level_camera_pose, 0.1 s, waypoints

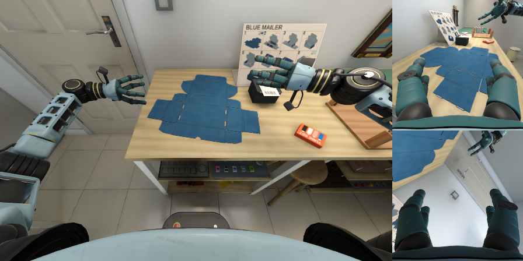R 204 223 399, -81 15 57, -53 -62 -58, 112, tips 19 -66 131, 19 66 131, -19 66 131, -19 -66 131. L -228 332 468, 95 14 27, 27 0 -96, 112, tips 19 66 131, 19 -66 131, -19 -66 131, -19 66 131. Base. Head 0 53. Camera 1267, 0 80 60, 100 0 0
R551556350419515557447438442112t500500500i500500500m500500500r500500500 L443583367595514527527500404112t500500500i500500500m500500500r500500500 B500500500 E500500

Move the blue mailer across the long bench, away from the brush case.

R529544363430493571459423451112 B501501500
